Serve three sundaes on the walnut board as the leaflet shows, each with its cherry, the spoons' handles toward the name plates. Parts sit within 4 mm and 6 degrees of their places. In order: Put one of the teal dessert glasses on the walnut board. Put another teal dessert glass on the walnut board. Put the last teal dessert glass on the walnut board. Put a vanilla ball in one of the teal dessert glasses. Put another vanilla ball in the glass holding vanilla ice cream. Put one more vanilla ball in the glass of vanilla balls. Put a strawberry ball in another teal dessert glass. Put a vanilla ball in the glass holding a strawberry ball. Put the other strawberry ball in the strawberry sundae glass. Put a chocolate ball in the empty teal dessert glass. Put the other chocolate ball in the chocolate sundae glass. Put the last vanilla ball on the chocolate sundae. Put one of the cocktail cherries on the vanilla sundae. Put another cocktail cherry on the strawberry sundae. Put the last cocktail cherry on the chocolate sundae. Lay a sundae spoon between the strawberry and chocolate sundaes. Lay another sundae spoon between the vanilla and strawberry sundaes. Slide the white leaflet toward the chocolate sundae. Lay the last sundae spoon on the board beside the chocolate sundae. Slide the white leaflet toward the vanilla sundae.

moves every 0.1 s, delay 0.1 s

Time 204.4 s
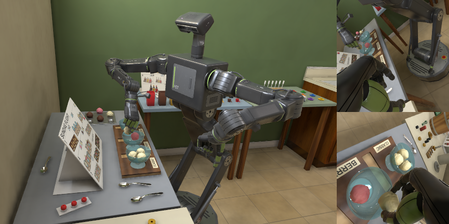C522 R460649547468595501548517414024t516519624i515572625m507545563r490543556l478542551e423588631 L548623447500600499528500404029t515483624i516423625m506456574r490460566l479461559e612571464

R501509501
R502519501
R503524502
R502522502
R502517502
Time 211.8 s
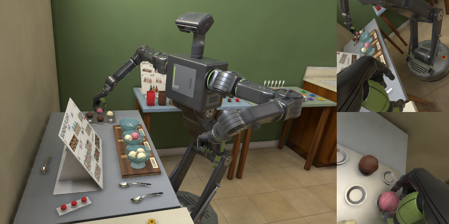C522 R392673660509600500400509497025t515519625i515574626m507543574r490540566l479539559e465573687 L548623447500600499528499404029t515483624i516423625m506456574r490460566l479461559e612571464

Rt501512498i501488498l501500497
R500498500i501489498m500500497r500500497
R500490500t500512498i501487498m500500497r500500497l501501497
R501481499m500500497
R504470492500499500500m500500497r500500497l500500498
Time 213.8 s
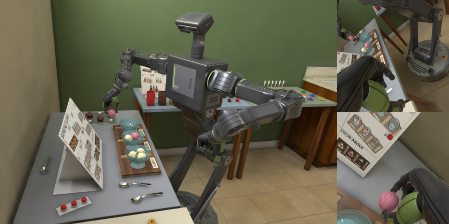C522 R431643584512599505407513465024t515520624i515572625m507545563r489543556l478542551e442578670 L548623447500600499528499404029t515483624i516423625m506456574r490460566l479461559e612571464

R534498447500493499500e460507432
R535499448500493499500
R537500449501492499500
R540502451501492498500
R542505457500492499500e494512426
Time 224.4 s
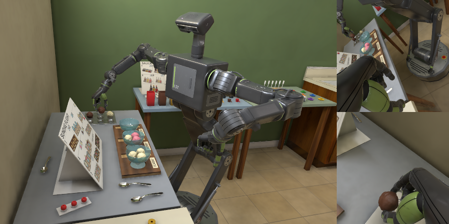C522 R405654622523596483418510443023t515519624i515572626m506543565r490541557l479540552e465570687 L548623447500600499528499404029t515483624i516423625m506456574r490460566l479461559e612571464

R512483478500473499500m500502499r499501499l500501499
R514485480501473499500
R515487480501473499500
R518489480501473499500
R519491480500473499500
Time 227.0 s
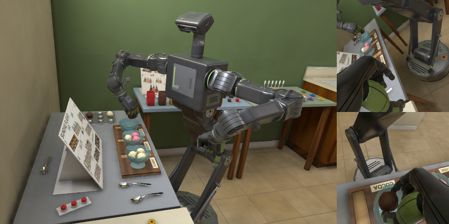C522 R456649595496595532590518459024t515519624i515572626m506545563r490542556l478542551e434580659 L548623447500600499528499404029t515483624i516423625m506456574r490460566l479461559e612571464

R499519499497502493500t500512498r500501500
R499524499497501494500
R499522499498500497500
R500518500499500499500
R501512500
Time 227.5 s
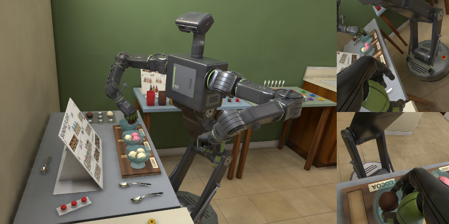C522 R456659594504596528590509457024t515519624i515572626m506545563r490543556l478542551e433583657 L548623447500600499528499404029t515483624i516423625m506456574r490460566l479461559e612571464

hold
hold
R500500501
hold
Rt500509499i501491498
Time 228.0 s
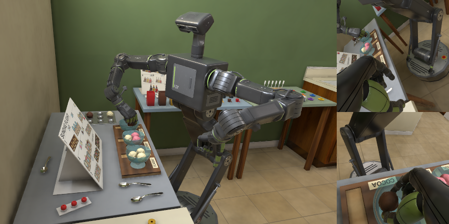C522 R456662594504596528590509457024t515519624i515572626m506545563r490543556l478542551e432584656 L548623447500600499528499404029t515483624i516423625m506456574r490460566l479461559e612571464

Rt500503500i500497500
Rt500499500i500501500
Rt500497500i500503500
Rt500496500i500504500
hold
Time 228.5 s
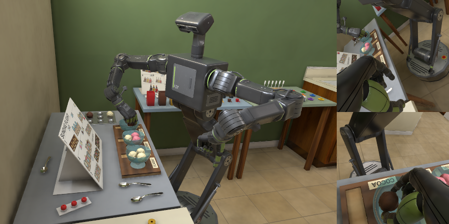C522 R456662594504596528590509457027t514517625i515574626m506545563r490543556l478542551e432584656 L548623447500600499528500404029t515483624i516423625m506456574r490460566l479461559e612571464

Rt500499500i500503500m500499502r500499502l500499501
Rt500501500m500499505r500499504
R501498501m500499505r500499504l500499501
R501491502m500500506r500499504l501498505
R499483503m500500505r500499505l501500504
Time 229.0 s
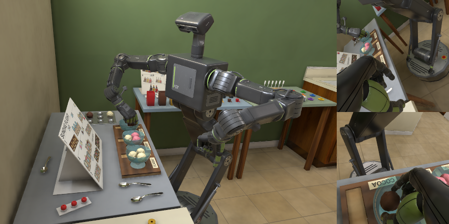C522 R456662594504596528590509457030t514516625i515578626m506544567r490541559l478541552e433584656 L548623447500600499528499404029t515483624i516423625m506456574r490460566l479461559e612571464

R495473506499503500500m500499505r500499505l501499503
R489467511498506501500i500499500r500499503l500500502
R475470519495513503500m500500502r500500502
R463478527494519505500l500500502
R456485531493522506500
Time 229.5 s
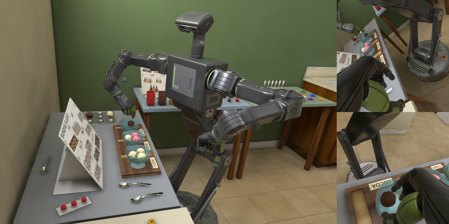C522 R450649598505597524585509448029t514516625i515577626m506543573r490540565l478540557e439579666 L548623447500600499528500404029t515483624i516423625m506456574r490460566l479461559e612571464

R454489532493522506500l501500502
R454493531494522507500e529496523 Le500500499
R454496531495523508500
R454498530495523509500
R455501530496523509500
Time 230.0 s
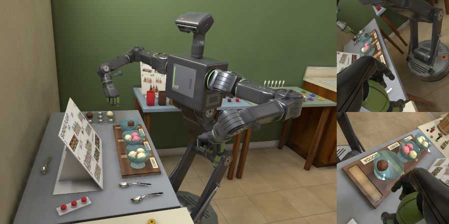C522 R426644613500599510555508417030t514516625i515577626m506544574r490540566l479540559e456575681 L548623447500600499528499404029t515483624i516423625m506456574r490460566l479461559e612571464

R456506530497523509500
R458511528498522510500
R459516527499522510500
R460520526499522510500
R462523524500522510500
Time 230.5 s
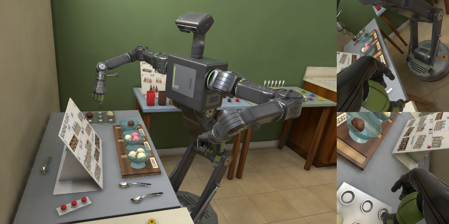C522 R401648628487599507515509402030t514516625i515577626m506544574r490540566l479540559e461574685 L548623447500600499528499404029t515483624i516423625m506456574r490460566l479461559e612571464

R464525522501521510500
R470522519501518509500
R478517514501514507500
R489510507
R497503501501502501500
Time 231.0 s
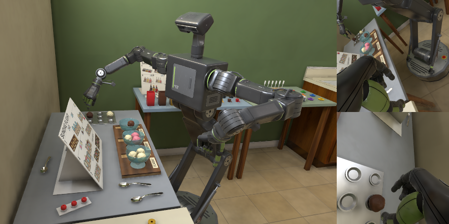C522 R383660639476596513479508403030t514516625i515577626m506544574r490540566l479540559e457575682 L548623447500600499528499404029t515483624i516423625m506456574r490460566l479461559e612571464

hold
hold
hold
hold
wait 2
R502499499
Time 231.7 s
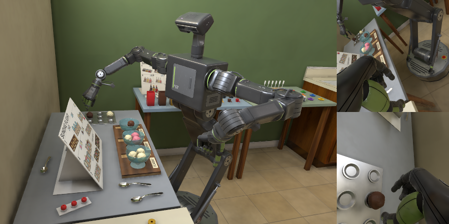C522 R382661639476596515477509403030t514516625i515577626m506544574r490540566l479540559e457575682 L548623447500600499528499404029t515483624i516423625m506456574r490460566l479461559e612571464

hold
R501499500
hold
R500505500t500496500i500505500
R500514500500500501500
R500521499
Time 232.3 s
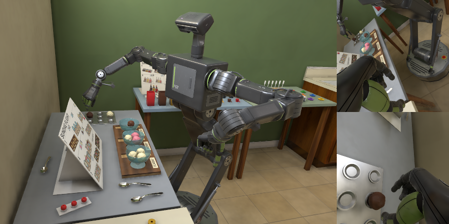C522 R382662639476596515477509403031t514515625i515578626m506544574r490540566l479540559e456575682 L548623447500600499528499404029t515483624i516423625m506456574r490460566l479461559e612571464

R500522499t501498500
R500519500
R500514501
R501507501
R501502500
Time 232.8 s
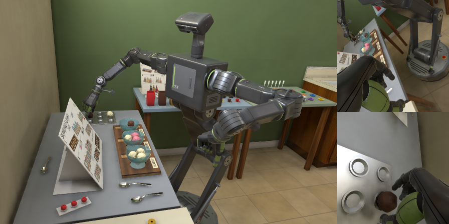C522 R382672639475596515477509403036t515512625i515582626m506544574r490540566l479540559e451577678 L548623447500600499528499404029t515483624i516423625m506456574r490460566l479461559e612571464

hold
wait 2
Rt500505500i500496500
hold
Rt500505500i500495500
Rt500504500i500494500
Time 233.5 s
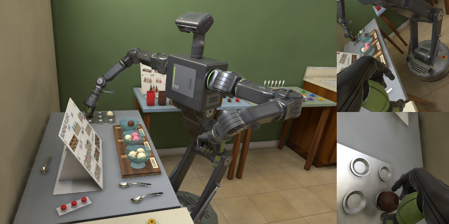C522 R382673639475596515477509403031t515516625i515578626m506544574r490540566l479540559e451577678 L548623447500600499528499404029t515483624i516423625m506456574r490460566l479461559e612571464

Rt500504500i500494500
Rt500504500i500494500
Rt500501500i500498500
Rt500504499i501494499
Rt500509498i501490498m500500497r500500497l500500498
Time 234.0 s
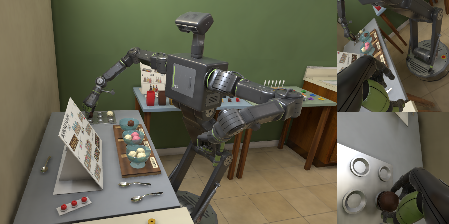C522 R382673639475596515477509403025t515518625i515573626m506544574r490540566l479540559e451577678 L548623447500600499528499404029t515483624i516423625m506456574r490460566l479461559e612571464

Rt500512498i501487497
R500495501m500500497r500500497l501500497
R501487500t501512498i502487497m500500497r500500497
R504476498500497500500t501513498m500500497l501501498
R509465495500492500500m500500497r500500497l500500498e518497513
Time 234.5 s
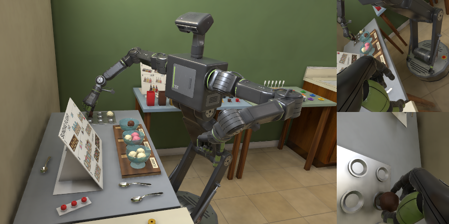C522 R382670639475596514477509403024t515519624i515571625m507544569r490540562l479540556e452576679 L548623447500600499528499404029t515483624i516423625m506456574r490460566l479461559e612571464

R514463492500486500500e518498513
R520470488500479500500i501488498m500500497r500501497l500500498e514499509
R523477485499475500500e509499506
R523481484499474500500m500500497r500501497l500501498e506501503
R523482484500474499500e505502501
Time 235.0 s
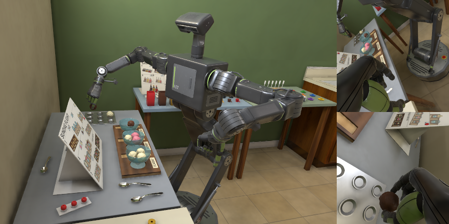C522 R391654633471596505511509401023t515520624i515572626m507544565r490541558l479540553e460575684 L548623447500600499528499404029t515483624i516423625m506456574r490460566l479461559e612571464

R524483483500474499500
R524486483500474500500t501512498m500501498r500501499l500501499
R525488483500474500500
R525489483500473499500
R525490483500473499500
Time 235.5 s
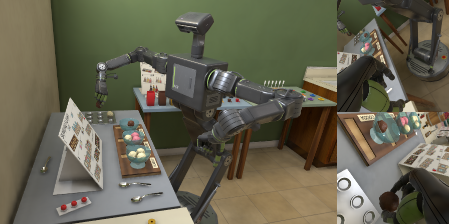C522 R404646624471595491556509418024t516520624i515572626m507545562r490542556l478542551e461576685 L548623447500600499528499404029t515483624i516423625m506456574r490460566l479461559e612571464

R525492482500474499500
R525495482500475500500
R526496481500474500500
R526497481500474499500
R526499482500474499500
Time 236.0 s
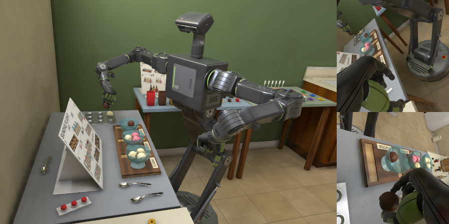C522 R418643614479596479588510454024t516519624i515572626m507545562r490542556l478542551e457576682 L548623447500600499528499404029t515483624i516423625m506456574r490460566l479461559e612571464

R526500481500474500500
R526500481500474500500
R526501482500474500500
R526502482500474500500
R526503481500474500500
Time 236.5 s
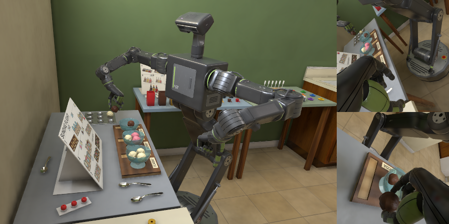C522 R432644604491596472600510500024t516519624i515572626m507545562r490542556l478542551e449576676 L548623447500600499528499404029t515483624i516423625m506456574r490460566l479461559e612571464

R525503481500474499500
R525503481500474499500
R526504481500474500500
R526505481500475500500e476501470
R525505481500475500500
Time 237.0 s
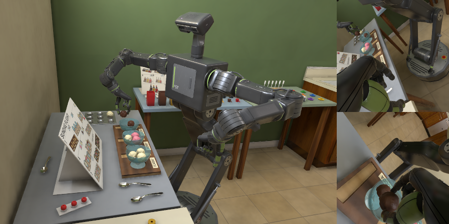C522 R447646594505596471588509547024t516519624i515572626m507545562r490542556l478542551e438578664 L548623447500600499528499404029t515483624i516423625m506456574r490460566l479461559e612571464

R524505481500475500500
R523505484500477500500
R518504487500482500500
R512502492500488500500
R506501497
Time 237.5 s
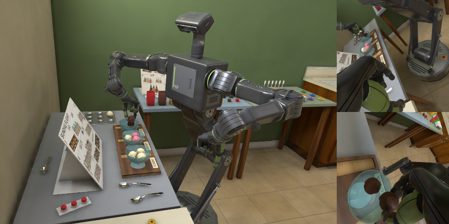C522 R458649585516596476562509578024t516519624i515572626m507545562r490542556l478542551e427580646 L548623447500600499528500404029t515483624i516423625m506456574r490460566l479461559e612571464

hold
hold
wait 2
R500499501
R500499502
hold
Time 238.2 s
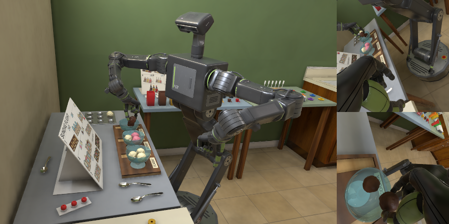C522 R459650584516596476560509579024t516519624i515572626m507545562r490542556l478542551e426580644 L548623447500600499528500404029t515483624i516423625m506456574r490460566l479461559e612571464

hold
hold
R499509502499499500500
R499519502
R499523503
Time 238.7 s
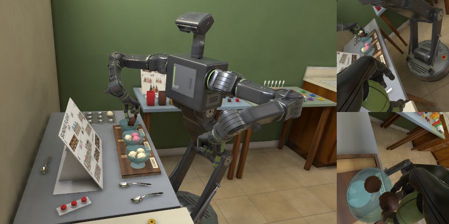C522 R459652585516596476560510580024t516519624i515572626m507545562r490542556l478542551e426581644 L548623447500600499528500404029t515483624i516423625m506456574r490460566l479461559e612571464

R499522503
R500517502
R500511501
R500504501e499499497
hold
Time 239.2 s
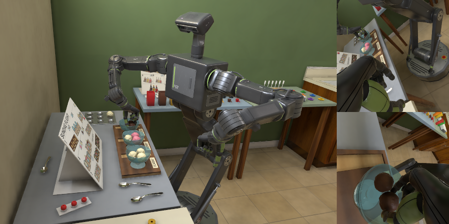C522 R458662585517596476560510580024t516519624i515572626m507545562r490542556l478542551e426585643 L548623447500600499528499404029t515483624i516423625m506456574r490460566l479461559e612571464

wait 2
R500500501t500506499i500494499
Rt500501500i500499500
Rt500498500i500502500
Rt500496500i500504500
Rt500496500
Ri500504500m500500501
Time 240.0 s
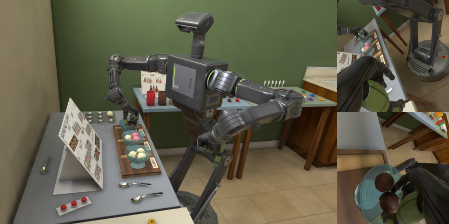C522 R458662585517596476560510580029t515516624i515575626m507545562r490542556l478542551e426584642 L548623447500600499528500404029t515483624i516423625m506456574r490460566l479461559e612571464

Rt500501500i500502500m500499505r500499502l500500503
Rt500501500
R501494501m500499504l500499501
R501486501m500500505r500500502l500500502
R500478503500503500500m500500505r499501504l501498503
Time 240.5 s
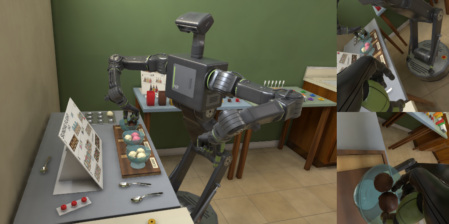C522 R459661585517596476560510580030t515516624i515578626m507544567r490541558l478541554e426584642 L548623447500600499528500404029t515483624i516423625m506456574r490460566l479461559e612571464

R497472507500510500500m500500505r500500504l500499503
R493474513501517500500r500500504
R490484519501522501500m500500502r500500502l500500502
R488494521501525501500r500500502
R488498522501527500500r500500502
